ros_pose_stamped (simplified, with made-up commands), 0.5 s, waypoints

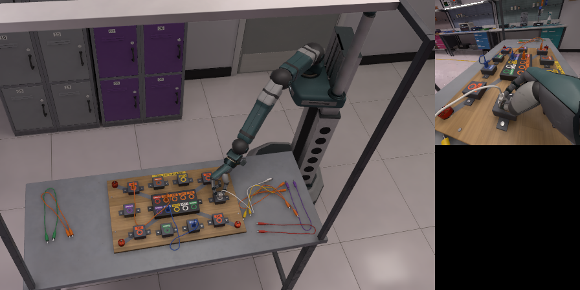R 522 648 57, -13 69 -71, 99 13 -5, 3, tips 14 34 124, 17 59 125, 7 45 62. Base. Camera 755 1826 1846, -10 -63 -77, -99 4 10
pose: {position: {x: 0.5222, y: 0.6483, z: 0.0566}, orientation: {x: -0.617, y: -0.689, z: -0.234, w: 0.300}}
gripper: {position: 0.0034}
thumb: {thumb_x: 0.0140, thumb_y: 0.0340, thumb_z: 0.1241}
index: {index_x: 0.0174, index_y: 0.0592, index_z: 0.1247}
middle: {middle_x: 0.0069, middle_y: 0.0455, middle_z: 0.0621}
base: {forward: 0.0000, left: 0.0000, turn_left: 0.000}

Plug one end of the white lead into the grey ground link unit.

pose: {position: {x: 0.5228, y: 0.6495, z: 0.0503}, orientation: {x: -0.617, y: -0.690, z: -0.230, w: 0.301}}
gripper: {position: 0.0000}
thumb: {thumb_x: 0.0190, thumb_y: 0.0658, thumb_z: 0.1096}
index: {index_x: 0.0214, index_y: 0.0307, index_z: 0.1105}
middle: {middle_x: 0.0068, middle_y: 0.0451, middle_z: 0.0626}
